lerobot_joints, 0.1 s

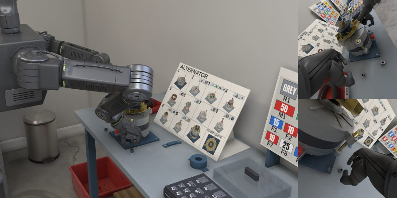R joints 85 28 -131 117 28 -76 130, 435 -112 32, 0 0 -100, 97 -26 0, 9, tips 14 23 89, 15 53 89, 5 37 62, -8 34 54, -18 33 49. L joints 64 55 -83 106 78 -43 -10, 493 153 107, -1 0 -100, -53 85 0, 12, tips 14 -21 90, 15 -56 91, 5 -36 62, -9 -34 55, -18 -33 50. Torso joints 822. Base. Camera -136 -1307 795, 44 81 -39, 88 -48 0
{"right_j1.pos": 84.8, "right_j2.pos": 27.5, "right_j3.pos": -130.8, "right_j4.pos": 117.0, "right_j5.pos": 27.7, "right_j6.pos": -75.6, "right_j7.pos": 130.0, "right_grip.pos": 11, "right_thumb_x.pos": 14.1, "right_thumb_y.pos": 23.0, "right_thumb_z.pos": 89.2, "right_index_x.pos": 15.1, "right_index_y.pos": 53.0, "right_index_z.pos": 89.3, "right_middle_x.pos": 5.4, "right_middle_y.pos": 36.6, "right_middle_z.pos": 61.5, "right_ring_x.pos": -8.1, "right_ring_y.pos": 34.0, "right_ring_z.pos": 54.4, "right_little_x.pos": -17.9, "right_little_y.pos": 32.8, "right_little_z.pos": 49.3, "left_j1.pos": 63.7, "left_j2.pos": 55.2, "left_j3.pos": -83.3, "left_j4.pos": 105.6, "left_j5.pos": 77.7, "left_j6.pos": -43.2, "left_j7.pos": -9.9, "left_grip.pos": 15, "left_thumb_x.pos": 13.9, "left_thumb_y.pos": -21.2, "left_thumb_z.pos": 89.9, "left_index_x.pos": 14.5, "left_index_y.pos": -56.2, "left_index_z.pos": 90.8, "left_middle_x.pos": 5.2, "left_middle_y.pos": -36.3, "left_middle_z.pos": 62.0, "left_ring_x.pos": -8.7, "left_ring_y.pos": -34.0, "left_ring_z.pos": 55.2, "left_little_x.pos": -17.9, "left_little_y.pos": -32.6, "left_little_z.pos": 49.7, "t1.pos": 821.8, "forward.pos": 0.0, "left.pos": 0.0, "turn_left.pos": 0.0}

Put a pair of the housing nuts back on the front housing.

{"right_j1.pos": 84.5, "right_j2.pos": 27.7, "right_j3.pos": -130.5, "right_j4.pos": 117.0, "right_j5.pos": 27.5, "right_j6.pos": -75.7, "right_j7.pos": 129.8, "right_grip.pos": 19, "right_thumb_x.pos": 13.6, "right_thumb_y.pos": 19.9, "right_thumb_z.pos": 90.6, "right_index_x.pos": 13.7, "right_index_y.pos": 59.1, "right_index_z.pos": 91.9, "right_middle_x.pos": 5.4, "right_middle_y.pos": 35.9, "right_middle_z.pos": 62.6, "right_ring_x.pos": -8.2, "right_ring_y.pos": 33.2, "right_ring_z.pos": 55.3, "right_little_x.pos": -18.1, "right_little_y.pos": 32.8, "right_little_z.pos": 50.6, "left_j1.pos": 58.5, "left_j2.pos": 51.6, "left_j3.pos": -85.2, "left_j4.pos": 98.4, "left_j5.pos": 77.2, "left_j6.pos": -37.2, "left_j7.pos": -16.1, "left_grip.pos": 19, "left_thumb_x.pos": 13.7, "left_thumb_y.pos": -19.5, "left_thumb_z.pos": 90.9, "left_index_x.pos": 13.5, "left_index_y.pos": -58.7, "left_index_z.pos": 91.5, "left_middle_x.pos": 5.2, "left_middle_y.pos": -36.5, "left_middle_z.pos": 62.9, "left_ring_x.pos": -9.0, "left_ring_y.pos": -34.1, "left_ring_z.pos": 55.5, "left_little_x.pos": -17.8, "left_little_y.pos": -32.8, "left_little_z.pos": 50.6, "t1.pos": 821.5, "forward.pos": -0.1, "left.pos": 0.1, "turn_left.pos": 0.0}
